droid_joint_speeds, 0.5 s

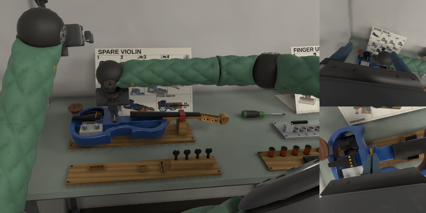R joints 77 8 -85 75 -130 89 90, 921 136 965, 40 -16 -90, -38 -92 0, 2. L joints 39 38 -9 123 -132 75 16, 805 291 1283, 85 -39 -36, -40 -92 6, 110. Torso joints 744. Base. Camera 16 451 1503, 77 -43 -47, -48 -88 1

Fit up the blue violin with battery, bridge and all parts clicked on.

[0.00, 0.01, 0.00, 0.01, -0.01, 0.00, 0.01, 0.85, 0.00, 0.00, 0.00, 0.00, 0.00, 0.00, 0.00, 0.00, 0.000, 0.000, 0.000, 0.000]
